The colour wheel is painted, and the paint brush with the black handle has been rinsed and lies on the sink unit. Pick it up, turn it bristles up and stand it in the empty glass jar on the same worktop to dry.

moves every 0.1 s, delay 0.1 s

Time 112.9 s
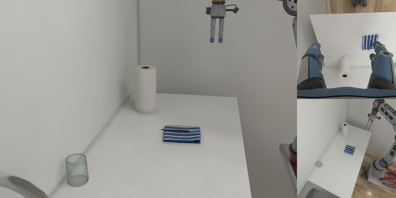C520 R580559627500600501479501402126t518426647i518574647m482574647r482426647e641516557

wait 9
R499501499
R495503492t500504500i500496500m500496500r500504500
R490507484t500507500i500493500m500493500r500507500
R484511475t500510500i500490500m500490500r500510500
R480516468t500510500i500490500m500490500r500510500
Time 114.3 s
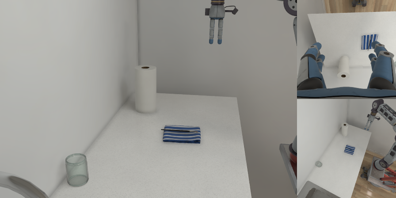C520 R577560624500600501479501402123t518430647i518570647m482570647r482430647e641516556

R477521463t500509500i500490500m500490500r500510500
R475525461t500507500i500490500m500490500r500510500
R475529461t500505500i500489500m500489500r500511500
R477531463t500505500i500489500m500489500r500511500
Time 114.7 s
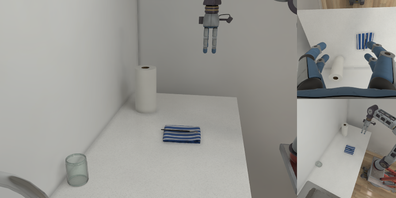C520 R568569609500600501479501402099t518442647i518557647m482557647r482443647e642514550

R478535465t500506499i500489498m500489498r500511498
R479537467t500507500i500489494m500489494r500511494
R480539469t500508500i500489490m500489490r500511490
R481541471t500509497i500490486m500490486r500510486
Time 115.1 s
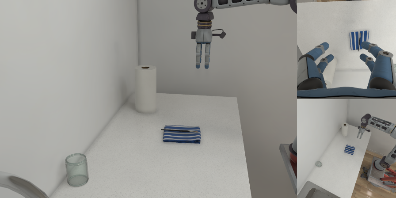C520 R558583594500600501479501402077t518449647i518543645m482543645r482457645e640514547

R483544473t500509494i500490489m500490489r500510489
R485545475499500500500t500509491i500490494m500490494r500510494
R486547478t500509488i500490498m500490498r500510498
R487549481t500509489i500490499m500490499r500510499
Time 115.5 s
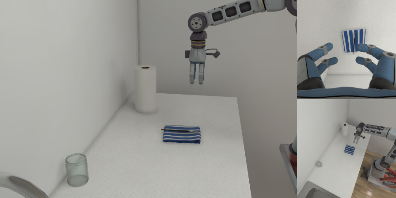C520 R550604581501600500479501402049t518463639i518528631m482528631r482472631e632516546

R489550483t500509493i500494499m500494499r500506499
R491551485t500507498i500495500m500495500r500505500
R493552488t500506500i500496500m500496500r500504500
R494552491t500505500
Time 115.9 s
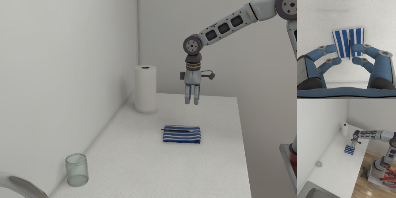C520 R546623575501600500479500402032t518472631i518521630m482521630r482479630e625519547

R496547494t500506500
R498540496t500506500
R499530498t500505500
R499521499t500502498i500495498m500495498r500505498
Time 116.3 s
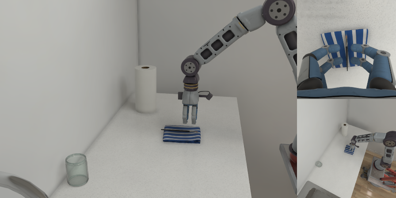C520 R544643572501600500479500402022t518479631i518518631m482518631r482482630e615523549

R500511500t500501500i500500501m500500501r500500501
R500504500i500501500m500501500r500499500
R500501500i500502501m500502501r500498501
hold
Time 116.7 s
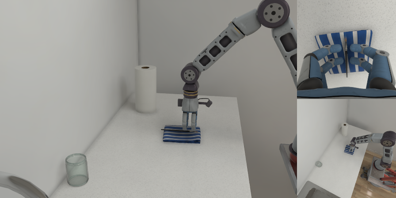C520 R544649572500600500479500402019t518482631i518517631m482517631r482483631e612525550

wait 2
R500501501
R500503501
R500505501
R500506500
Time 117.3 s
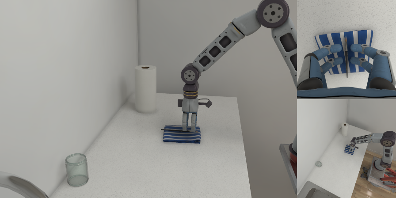C520 R544650572500600500479500402019t518482631i518517631m482517631r482483631e612525550

R500506500
R500506500
R500506500
R500505500
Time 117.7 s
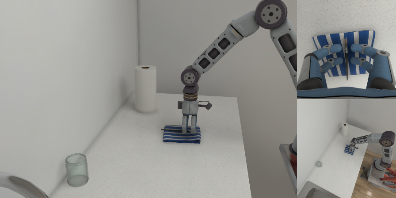C520 R544653572500600500479500402019t518482631i518517631m482517631r482483631e610526551

R500505500
R500506500
R500500500
hold
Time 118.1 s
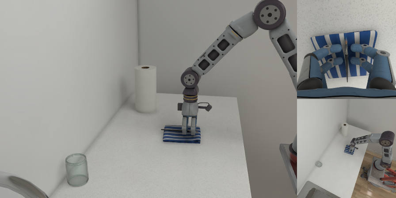C520 R544654572500600500479500402019t518482630i518517630m482517630r482483630e609527551

hold
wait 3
Rt500502500i500499500m500499500r500501500
Rt500506500i500495500m500495500r500504500
Rr500505500
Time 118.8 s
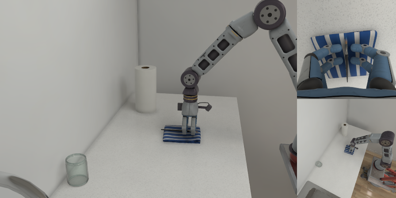C520 R544654572500600500479500402018t518483631i518517631m482517631r482483631e609527551

R500501500t500504500i500495500m500495500r500505500
Rt500503500i500495500m500495500r500505500
Rt500503500i500495500m500495500r500505500
Rt500503500i500495500m500495500r500505500
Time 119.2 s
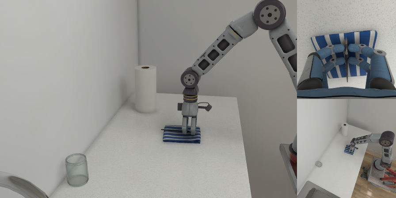C520 R544654572500600500479500402006t518489631i518511631m482511631r482489630e609527551

Rt500504500i500495500m500495500r500505500
R500502500t500499500i500499500m500499500r500501500
Rt500501499i500497498m500497498r500503498
R500501500t500502497i500495496m500495496r500505496
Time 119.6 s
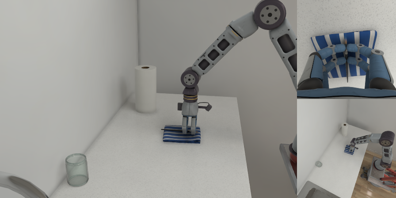C520 R544654572500600500479500402002t518490631i518508631m482509631r482491631e609527551

Rr500505497
hold
Rt500502499i500497498m500495498
hold
hold
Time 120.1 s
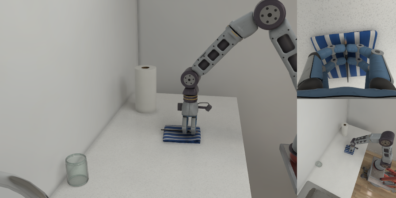C520 R544654572500600500479500402000t518491630i518507630m482508630r482491630e609527551

R500497500
R500494500
R500490500
R500486500
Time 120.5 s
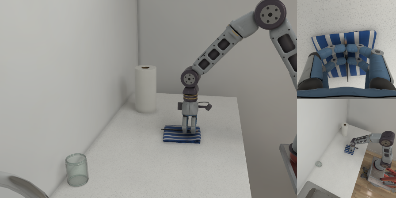C520 R544652572500600500479500402000t518491630i518507630m482508630r482491630e611526550

R500481500
R500478500
R500478500
R500482500
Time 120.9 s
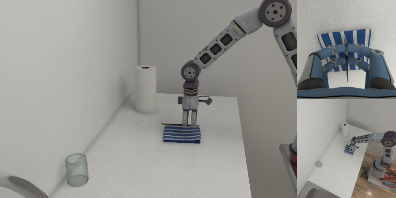C520 R544644572500600500479500402000t518491630i518507630m482508630r482491630e615523549

R500490500
R499496500
hold
hold
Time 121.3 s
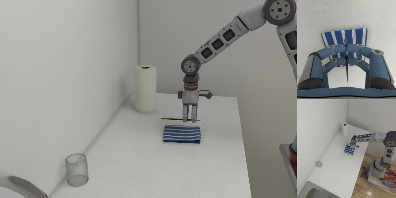C520 R544640572500600500479500402000t518491630i518507630m482508630r482491630e617522548

R500497499503497500500
R499492498507493499500
R496487496511490499500
R493485494513487498500
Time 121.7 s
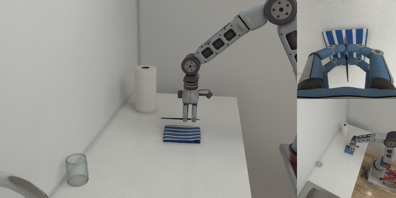C520 R543639572501600505484505401000t518491630i518507630m482508630r482491630e617522547

R488481489516485498500
R483479485517483498500
R479477481518482498500
R475477479518482497500
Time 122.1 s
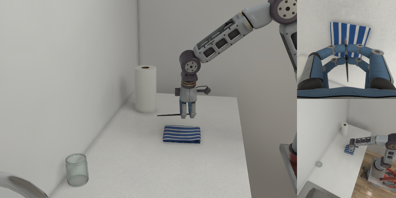C520 R538631568500596526506526404000t518491630i518507630m482508630r482491630e618521540

R471478476519483497500
R467478474519483498500t500501500i500497500m500495497r500506497
R465478472518482498500
R463478471518482498500
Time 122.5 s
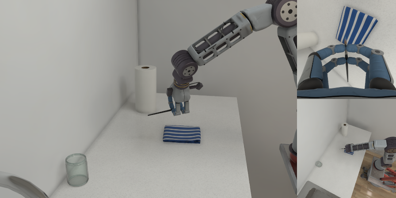C520 R526621559493586551530550419000t518491630i518507630m482508630r482491630e614523531

R461479469518482498500t500502499
R459480468518482498500i500498498
R458482467518482498500
R458483467519482498500
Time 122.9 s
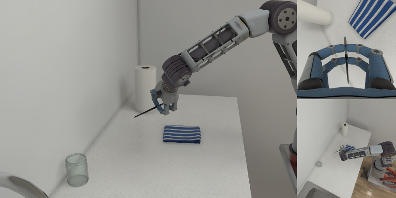C520 R509611546481571568550567445000t518491630i518507631m482508630r482491630e606528522

R457484467519482498500
R457485467518482498500
R457487467518482498500
R458488467518482498500
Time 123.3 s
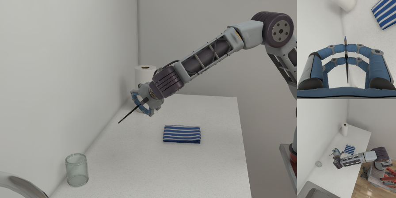C520 R491603532464552577563575479000t518491630i518507630m482508630r482491630e597537512

R459490469519482498500
R460490470519482498500
R461492471518481498500
R463494472518481498500
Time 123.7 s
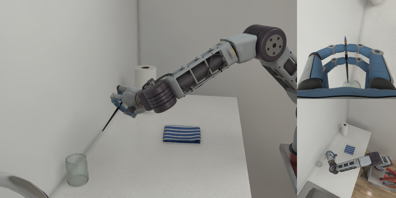C520 R470597517443531576567572521000t518491630i518507630m482508630r482491630e588548503

R465496475518482499500
R467498476518482498500
R470498478518481498500t500501500
R473500481518481498500
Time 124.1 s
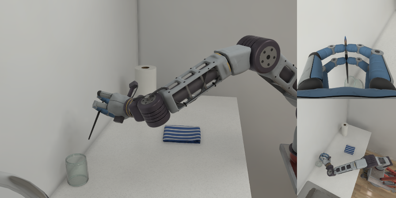C520 R457595507428516567560561551000t518491630i518507630m482508630r482491630e584553500

R476502484518482498500i500497498
R479502487517482498500
R484503490515484498500
R488504493512487498500r500506496
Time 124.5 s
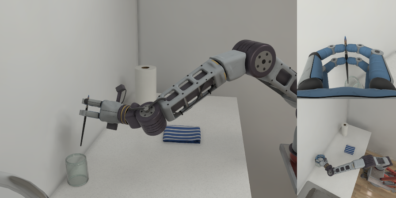C520 R446595499413503549545542579000t518491630i518507630m482508630r482491630e582556501

R490507493507492499500
R490509494503497500500
R493507495501499500500
R497503498
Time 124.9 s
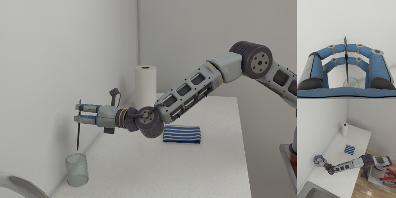C520 R441598496407500538536531588000t518491630i518507630m482508630r482491630e580559502

hold
hold
hold
R500506502500500501500
